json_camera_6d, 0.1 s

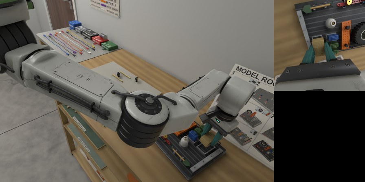R 272 174 716, -14 76 63, -54 -59 59, 35. Base. Camera 649, 3 -80 -60
{"arm": {"position": [0.272, 0.174, 0.716], "rotation": [-0.828, 0.257, -0.499, -0.542, -0.593, 0.595], "gripper": 0.035}, "base": [0.000, 0.000, 0.000]}

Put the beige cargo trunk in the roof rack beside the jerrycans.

{"arm": {"position": [0.273, 0.191, 0.729], "rotation": [-0.828, 0.259, -0.497, -0.543, -0.588, 0.599], "gripper": 0.030}, "base": [0.000, 0.000, 0.000]}
